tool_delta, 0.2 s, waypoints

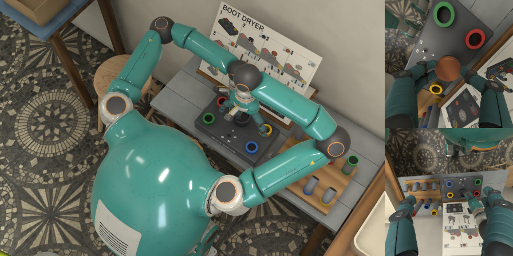R 81 1292 668, 0 100 0, -77 0 63, 126, tips 0 -75 146, 12 74 147, -12 74 147. L 74 1561 855, -1 100 -4, 14 4 99, 40, tips 0 28 145, 12 -29 146, -12 -29 146. Base. Camera 1701, -5 89 44, 100 6 0

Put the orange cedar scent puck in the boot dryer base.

R500500500 L478499504500499500485t500473490i500523493m500522493 B500500500
